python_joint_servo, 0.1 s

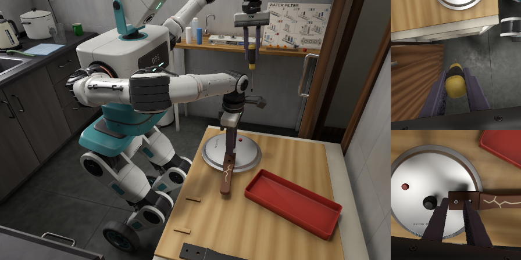R joints 108 21 -112 96 -74 73 68, 455 -67 84, 0 1 -100, 3 -100 -1, 28. L joints 147 54 -124 102 -58 90 137, 433 281 293, 12 -9 -99, -99 -12 -11, 29. Torso joints 204. Base. Camera 619 -764 686, -32 74 -59, 93 38 -3
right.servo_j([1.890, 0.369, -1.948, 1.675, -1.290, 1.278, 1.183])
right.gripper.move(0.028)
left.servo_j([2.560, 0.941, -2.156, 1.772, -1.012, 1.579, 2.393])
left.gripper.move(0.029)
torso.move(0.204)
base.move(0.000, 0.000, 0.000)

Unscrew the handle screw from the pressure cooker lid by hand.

right.servo_j([1.890, 0.354, -1.954, 1.664, -1.288, 1.288, 1.209])
left.servo_j([2.542, 0.958, -2.127, 1.763, -1.030, 1.607, 2.386])
left.gripper.move(0.000)
